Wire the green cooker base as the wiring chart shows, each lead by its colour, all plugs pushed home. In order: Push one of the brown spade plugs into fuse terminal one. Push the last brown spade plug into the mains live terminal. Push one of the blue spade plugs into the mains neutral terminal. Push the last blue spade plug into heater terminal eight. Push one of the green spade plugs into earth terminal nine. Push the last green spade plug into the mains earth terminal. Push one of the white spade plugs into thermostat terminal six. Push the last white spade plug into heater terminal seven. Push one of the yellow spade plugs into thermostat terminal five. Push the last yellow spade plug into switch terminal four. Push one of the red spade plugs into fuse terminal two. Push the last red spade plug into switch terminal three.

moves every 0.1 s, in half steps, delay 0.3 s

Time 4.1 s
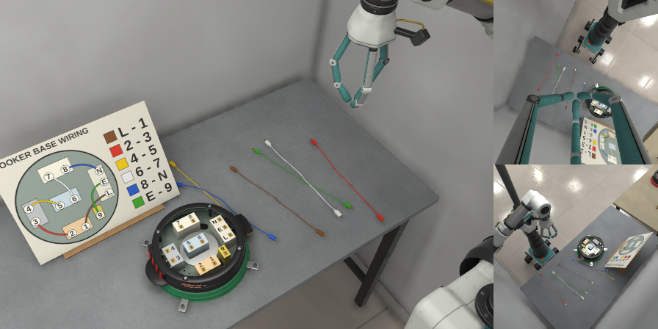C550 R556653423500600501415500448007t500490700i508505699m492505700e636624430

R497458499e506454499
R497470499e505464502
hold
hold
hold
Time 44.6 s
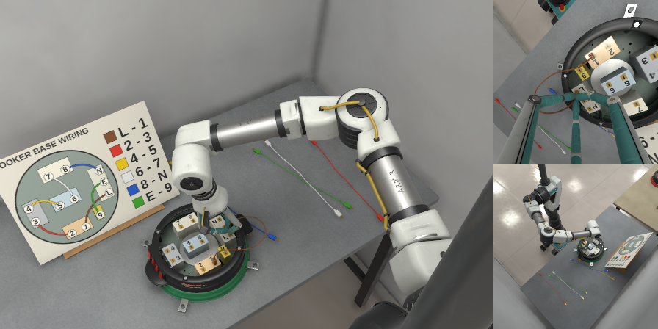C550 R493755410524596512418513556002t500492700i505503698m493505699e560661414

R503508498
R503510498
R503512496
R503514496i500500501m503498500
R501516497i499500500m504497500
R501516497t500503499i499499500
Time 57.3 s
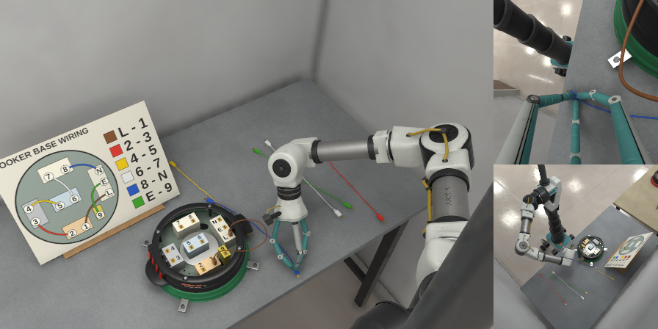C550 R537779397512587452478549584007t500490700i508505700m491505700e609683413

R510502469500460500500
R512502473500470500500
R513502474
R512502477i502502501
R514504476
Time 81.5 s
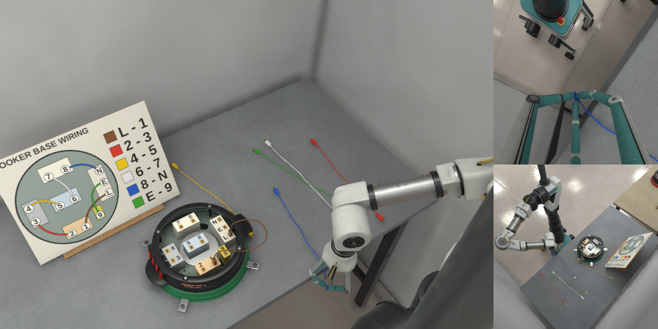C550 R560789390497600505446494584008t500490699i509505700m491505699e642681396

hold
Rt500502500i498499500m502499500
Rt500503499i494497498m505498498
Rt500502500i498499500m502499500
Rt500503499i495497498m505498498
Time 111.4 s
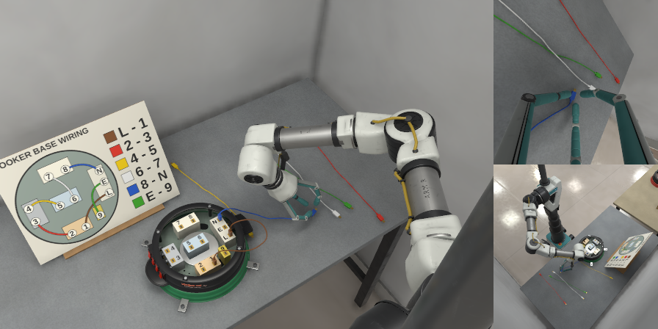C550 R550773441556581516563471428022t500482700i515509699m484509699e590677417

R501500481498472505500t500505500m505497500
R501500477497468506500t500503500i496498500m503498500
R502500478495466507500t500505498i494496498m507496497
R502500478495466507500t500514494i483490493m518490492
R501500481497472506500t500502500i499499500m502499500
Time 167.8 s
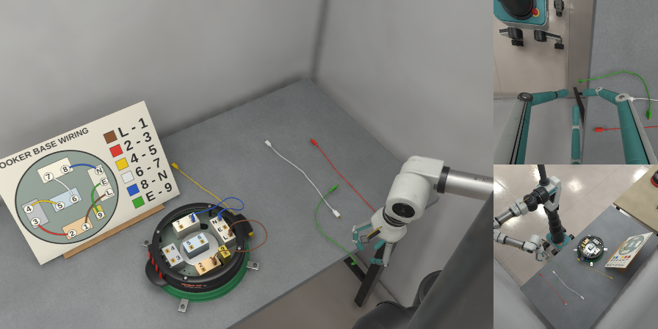C550 R587772404495599513486487598033t500477700i520512700m481511699e668675363

R495498487510468501500
R498498492504482500500
hold
R498498497500498500500
hold
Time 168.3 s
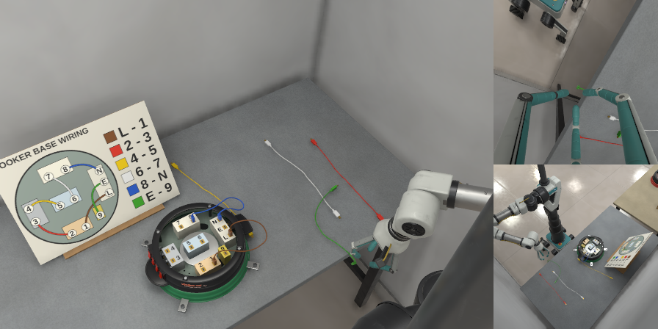C550 R584772401488597521451476584033t500477700i520512700m481511699e671673356

hold
R497502499503502501500t500502500i498499500m501499501
R496510500507502501500t500505499i493496498m505497499
R493522499512504500500t500502500i499499500m501499500
R490532499519506501500
R488540500523508501500
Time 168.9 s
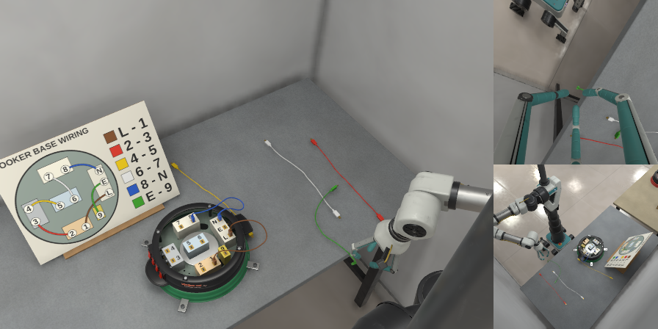C550 R584772401487597521450475583031t500478699i519511700m481511700e672673355

R487544501524508502500t500502500i497499500m502499500
R485544502523506503500t500505499i493496498m505497499
R489542504520504503500t500518494i477487491m522487492
R491536505515502503500t500502500i499499500m502499500
R493532504511502503500t500510497i488493495m513493495
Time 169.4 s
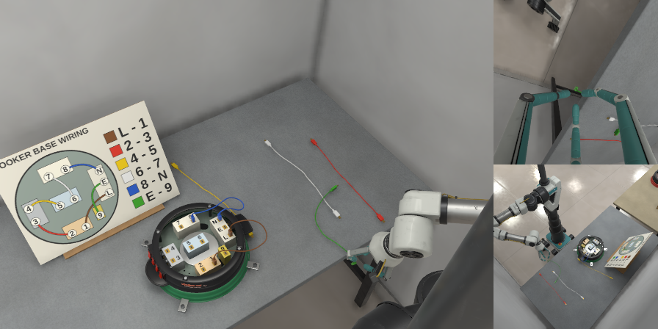C550 R583779402488594533453465581027t500480699i517510700m483510699e670674359

R496528505509500504500t500493503i509506504m492505504
R497524502m493504503
R498520501505500502500
R498514501504500503500
hold
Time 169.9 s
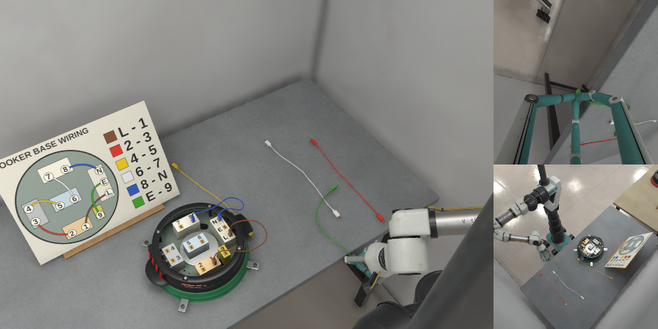C550 R581787405486589544456455578007t500489698i508504697m492504698e667676366

hold
hold
hold
hold
hold
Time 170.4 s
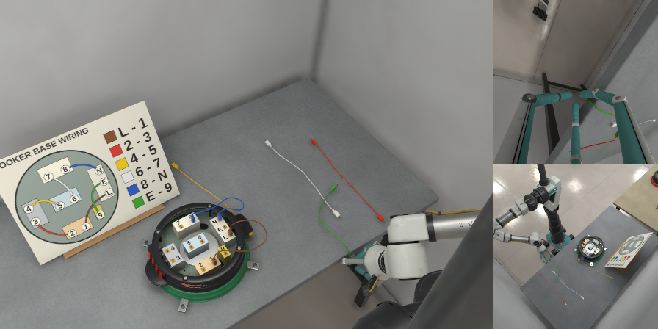C550 R581790405485588546456453577018t500485699i513508699m486508700e666677367

hold
hold
hold
R500496496t500495500i504502500m496502500
R499492494
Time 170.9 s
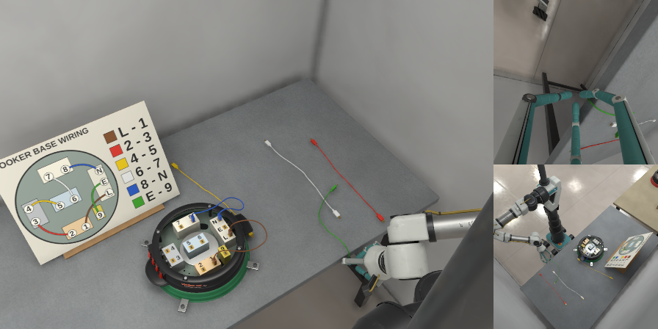C550 R581790405485588546456453577018t500485699i513508699m486508700e666677367

R497486490m497502500
R498480488499500498500e512498480
R498476488496500497500e512496480
R498472488494502497500e511496478
R496468489493502495500e507496484
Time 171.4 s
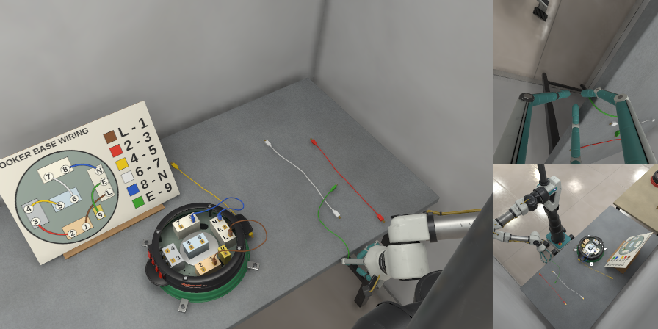C550 R581789405485588545456453577027t500480699i517510699m483510700e666676367

R495466487490502494500
R496470489491500496500
R498478492494500497500
R499488494496500497500
hold
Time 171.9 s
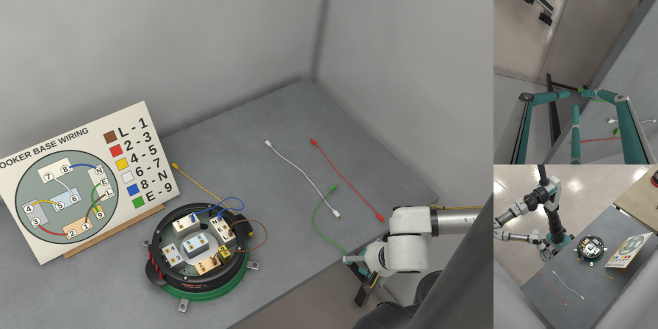C550 R581783402488590541456458579027t500480699i517510699m483510700e668676364

hold
hold
R499498498
hold
R497500499502498499500t500502500i499499500m501499500
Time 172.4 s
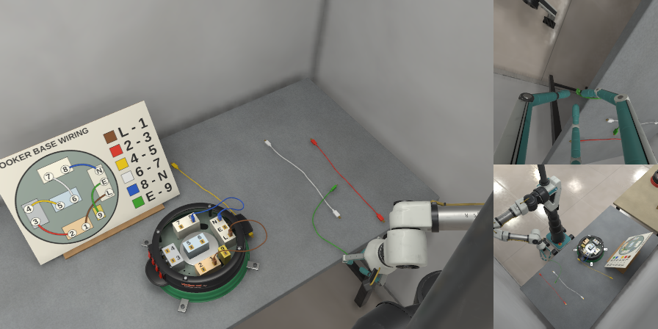C550 R581781401489592539455461580027t500480699i517510699m483510700e668676364

R495504503509488500500t500504499i494496498m507496498
R491512505515480498500t500501500i498499500m502499500
R490516506515480498500t500503500i495498499m505497499
R491518508t500508498i490495497m510495497
R491518509t500501500i499500500m501499500
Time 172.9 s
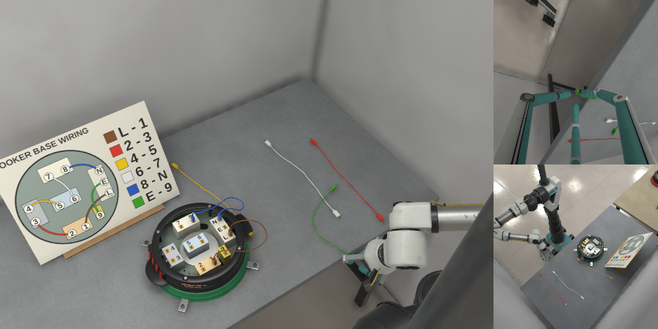C550 R580782402488591541452459578020t500482699i514508698m486508699e668676364

R494518510t500499501i503502502m497502502
R496518509
R497516506m497502501
R498514505i501500500
R499510503
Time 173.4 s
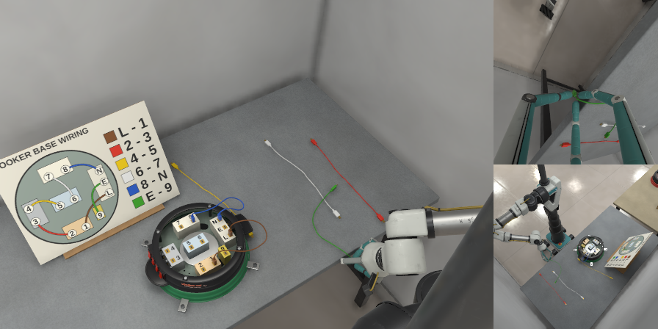C550 R579786405486588545447455572016t500484699i512507699m488507699e666677367

hold
hold
hold
R499498498t500503500i498499500m503499500
Rt500505500i496498500m505498500
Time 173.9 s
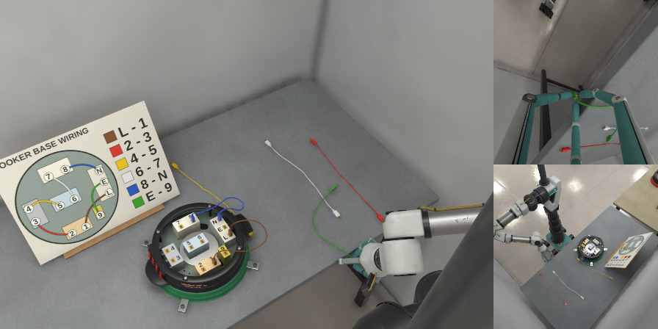C550 R579788406486588545447455572018t500484699i514508699m486508700e665678370

Rt500505500i496498500
Rt500505500i496498500m504497500
Rt500503499i496498499m504497499
Rt500505498i493496497m507495497
Rt500501500i499499500m501499500
Rt500504499i495497498m505497498
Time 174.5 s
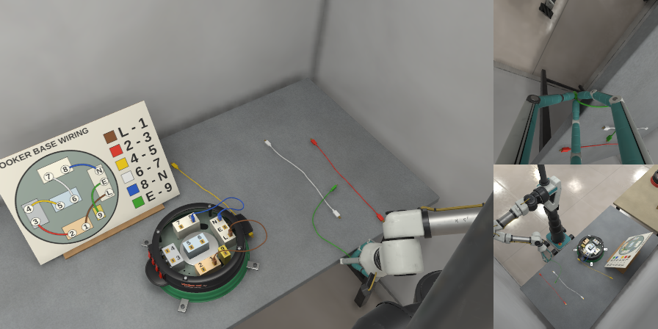C550 R579789406486588545447455572006t500491699i509505699m492505700e665678370

Rt500505499i494496498m506497498
hold
hold
R500496496495500496500
R500490496489500492500
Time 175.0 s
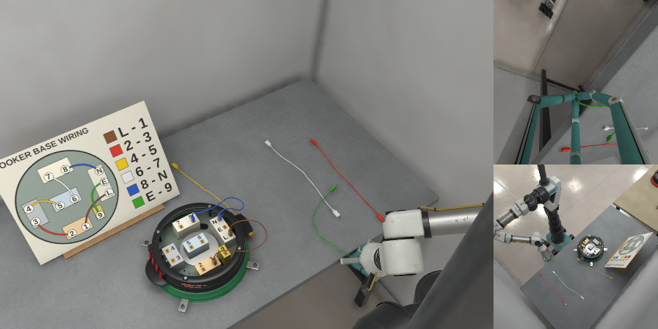C550 R579788406486588545447455572002t500493699i507504699m494503699e665677370

R500480496482500487500
R501470497475500484500
R499454498474500482500
R496438500472500483500
R494424501475500484500
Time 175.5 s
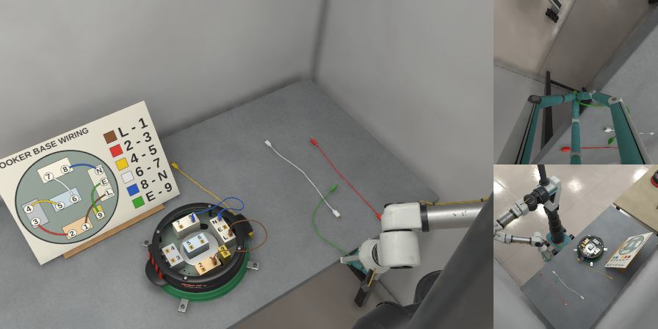C550 R579787405490592538445463575002t500493699i507504699m494503699e664678371

R492420502475500484500
R486420503479504487500
R477424504483510491500
R460424506490522494500
R442422507495532498500
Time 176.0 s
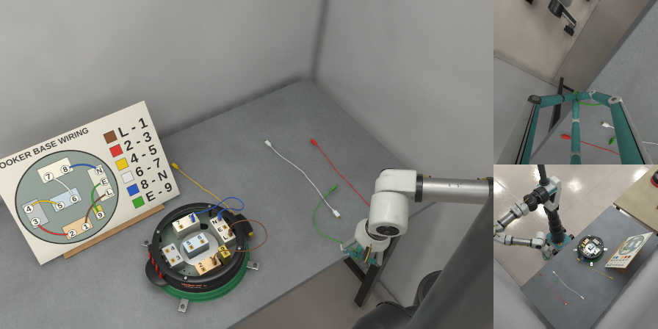C550 R579774405501598521442484580002t500493699i507504699m494503699e662677374

R427420509498542501500
R418420509501548502500e430486576
R418422509502548503500
R420424508504548503500
R416428506505550504500
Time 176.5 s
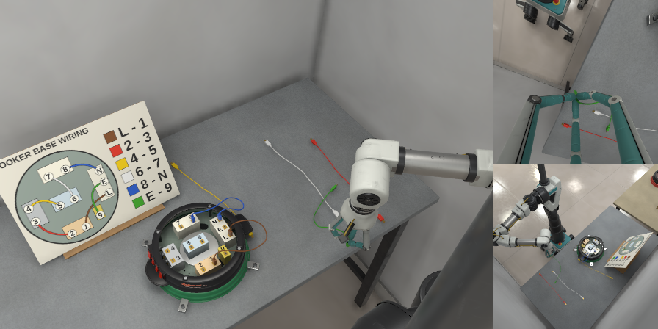C550 R570759406506599514458490590002t500493699i507504699m494503699e654677385

R411432504505554504500
R402442500505558504500e407476563
R395450497504562507500
R390458493506564506500
R389462491506566506500
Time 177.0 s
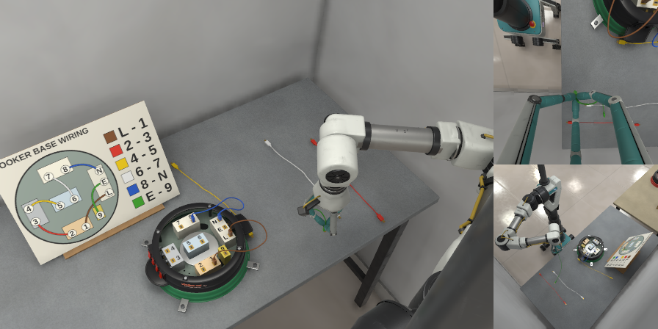C550 R552744409509599513494487599002t500493699i507504699m494503699e636673401

R393466489506566506500
R395468488504564507500e396482531
R395474485504560507500
R396480482506556506500
R397492475505552504500
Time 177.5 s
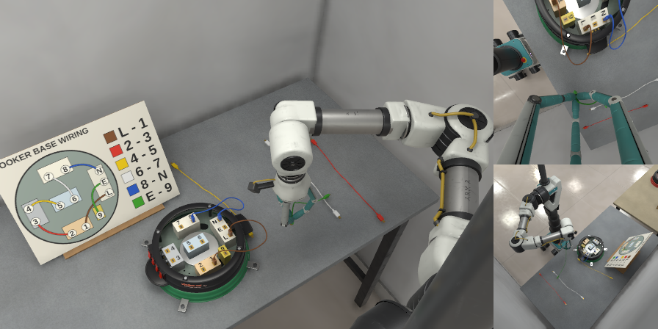C550 R532737408511599512535485593002t500493699i507504699m494503699e611669413

R398500470505546504500
R405508466503540505500
R410514466503534505500
R417518466502532503500
R423524470502528503500
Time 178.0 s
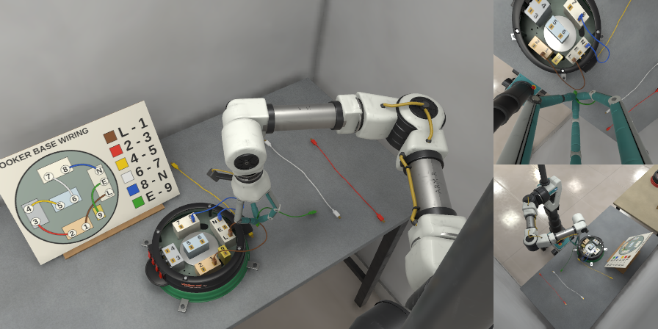C550 R511734404512599510569484571002t500493699i507504699m494503699e588666417

R442534475502522503500
R461542483502514503500
R481548490501508502500e486518499
R492546493e496518500
R498538497
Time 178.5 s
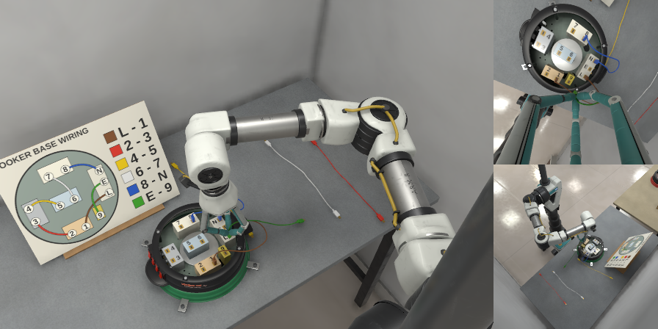C550 R493739398512599509584485553002t500493699i507504699m494503699e570669417

R500528496
R501516497
hold
hold
hold
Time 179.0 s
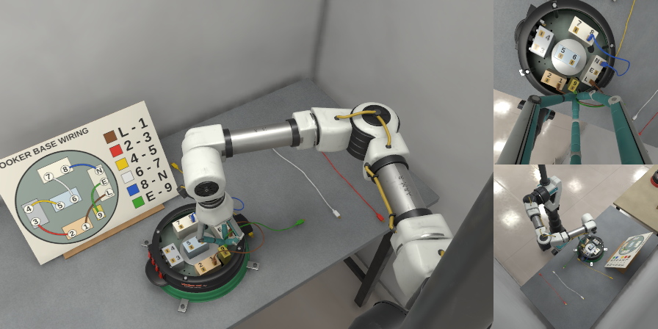C550 R492748397512599509585485551002t500493699i507504699m494503699e568672417

hold
hold
R498504497
R498510497497498499500
R498516497496496497500
R498516497
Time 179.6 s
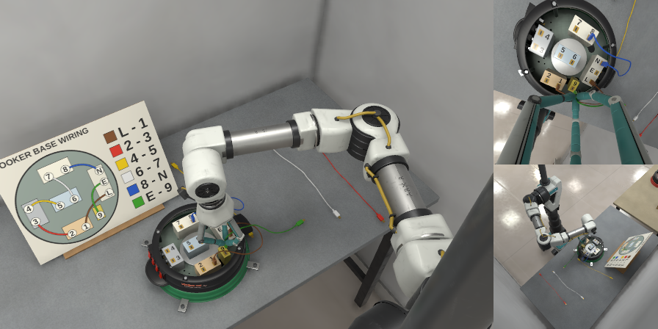C550 R492748397512599509585485551002t500493699i507504699m494503699e568673417

R499518498
R499516498
R499512498
hold
hold
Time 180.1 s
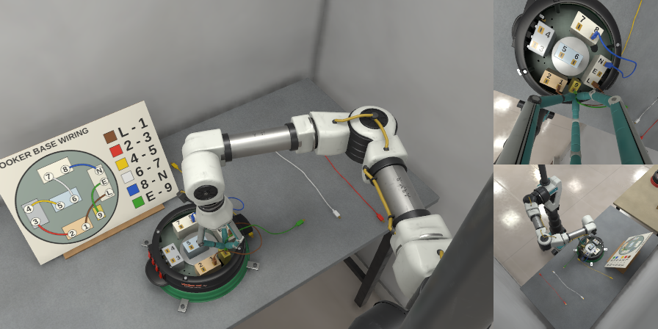C550 R491751397512599507584486552002t500493699i507504699m494503699e567675417

R500498496
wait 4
R501500497
R500502496
R500504496
R500504496
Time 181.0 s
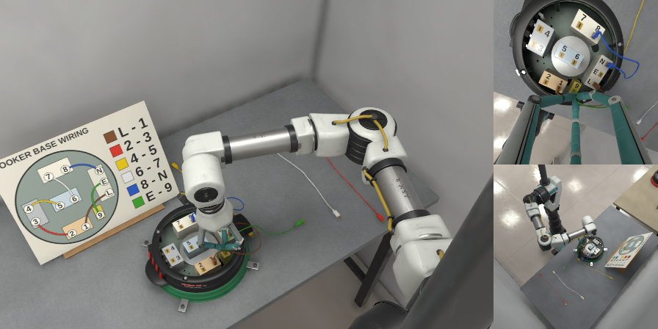C550 R491753397512599507584486552002t500493699i507504699m494503699e567676417

R499504498
R498504497503500494500
R495504496508500489500
R494504494511498482500
R492506493512498484500
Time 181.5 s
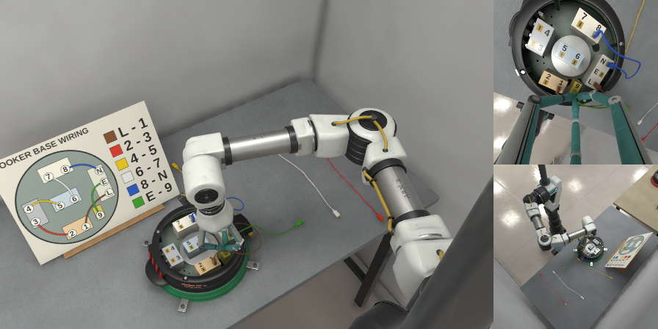C550 R492754397513599507584485552002t500493699i507504699m494503699e567676417

R495506496509498488500
R498508497
R501506497503500496500
R502506499
hold
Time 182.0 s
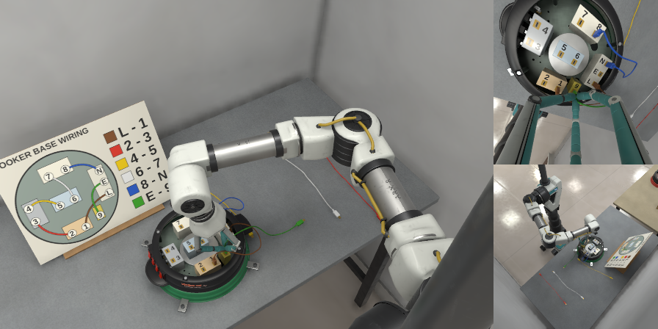C550 R491754397522597514582474552002t500493699i507504699m495503699e559675415

hold
hold
R499506498
hold
R497508499
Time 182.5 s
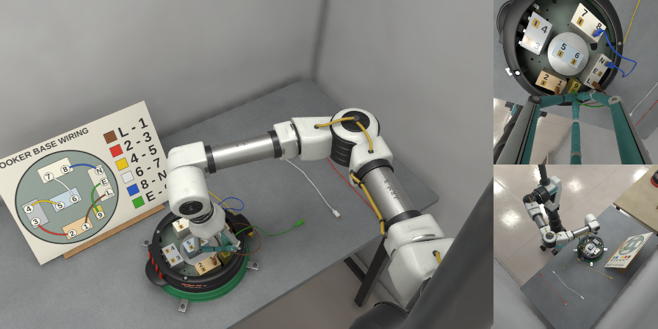C550 R491755397523596514581473552001t500494699i507505699m494503699e558675415

R499512498
R499514498
R499514498
R499516498
hold
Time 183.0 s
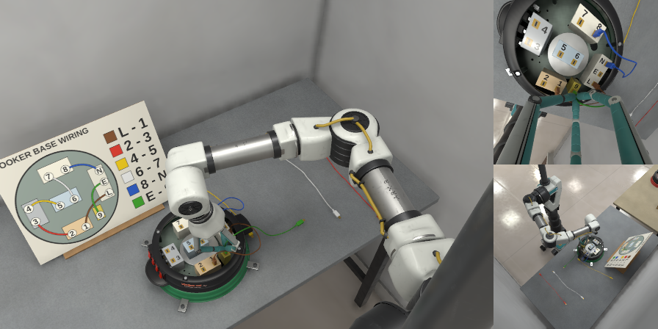C550 R491755397523596514581473552001t500494699i507505699m494504699e558675415

R502518499
R502518499
R501514497
hold
hold
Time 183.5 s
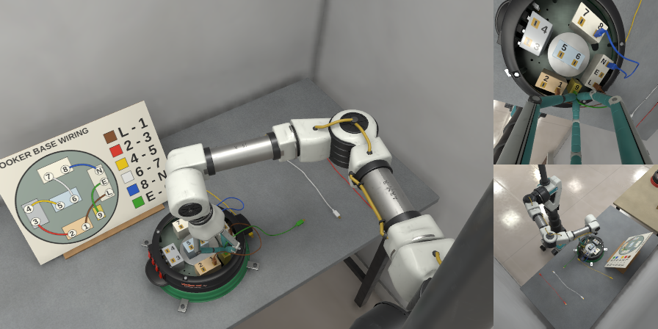C550 R491756397523596514581473552002t500494699i507505699m494504698e558676415

hold
R500510500
R500506500
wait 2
R501502497t500505498i492494497m508495497
R501500497t500506497i490493496m510493496
R501498497t500502499i494495498m506496498
Rt500495501i501500500m498500500
Rt500490502i506503501m492504501
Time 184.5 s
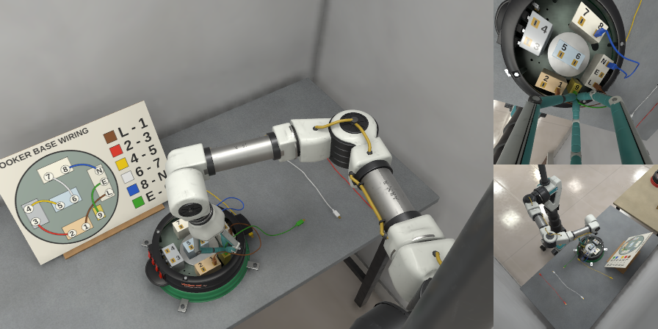C550 R491756397523596514581473552001t500494698i507505699m494504698e558676415

Rt500490501i507503501m491505501
Ri506503501
R499498498t500499500i502501500m498501500
hold
hold
